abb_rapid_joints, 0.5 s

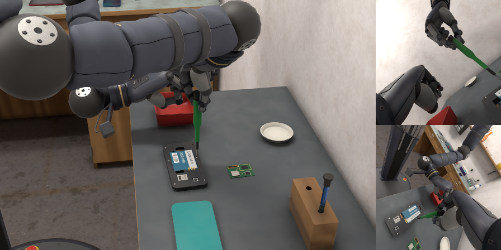R joints 52 33 -69 82 99 -75 -95, 471 -89 1018, 10 13 -99, -64 76 3, 3, tips 15 34 124, 16 59 125, 6 45 63, -10 43 56, -22 42 50. L joints 18 9 -86 73 -75 -95 104, 455 32 963, 82 31 -49, -51 -1 -86, 0, tips 21 -44 80, 18 -48 125, 6 -43 74, -10 -40 67, -22 -39 60. Torso joints 921. Base. Camera 509 -868 1489, -6 83 -56, 100 7 -1
T_ROB_R: MoveAbsJ [52.3,32.9,-69.2,82.0,99.1,-75.4,-95.4], vmax, fine, tool0;
T_ROB_R: g_MoveTo 2.5;
T_ROB_R: Set_thumb [15.3,34.5,124.0];
T_ROB_R: Set_index [15.7,59.0,125.1];
T_ROB_R: Set_middle [6.4,45.1,63.0];
T_ROB_R: Set_ring [-10.3,43.0,55.9];
T_ROB_R: Set_little [-22.1,42.1,50.4];
T_ROB_L: MoveAbsJ [18.2,8.6,-86.3,73.1,-75.2,-95.4,103.9], vmax, fine, tool0;
T_ROB_L: g_MoveTo 0.0;
T_ROB_L: Set_thumb [20.9,-44.3,80.4];
T_ROB_L: Set_index [17.6,-47.9,124.6];
T_ROB_L: Set_middle [6.0,-43.4,74.3];
T_ROB_L: Set_ring [-10.1,-39.8,66.6];
T_ROB_L: Set_little [-22.3,-38.7,59.9];
Set_torso [920.6];
Set_base [0.0,0.0,0.0];

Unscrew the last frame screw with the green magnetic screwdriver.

T_ROB_R: MoveAbsJ [57.2,24.6,-73.1,70.3,100.2,-91.2,-117.8], vmax, fine, tool0;
T_ROB_R: g_MoveTo 0.0;
T_ROB_R: Set_thumb [18.4,52.5,117.7];
T_ROB_R: Set_index [18.6,41.2,118.1];
T_ROB_R: Set_middle [6.3,45.1,63.0];
T_ROB_R: Set_ring [-10.6,42.4,55.6];
T_ROB_R: Set_little [-21.7,42.2,50.4];
T_ROB_L: MoveAbsJ [18.2,8.5,-86.3,72.9,-75.2,-95.3,104.0], vmax, fine, tool0;
T_ROB_L: Set_thumb [21.0,-44.0,79.8];
T_ROB_L: Set_index [17.2,-47.6,124.3];
T_ROB_L: Set_middle [6.0,-43.2,74.8];
T_ROB_L: Set_ring [-10.1,-39.9,66.5];
T_ROB_L: Set_little [-22.1,-38.9,60.0];
Set_base [0.2,-0.1,0.0];
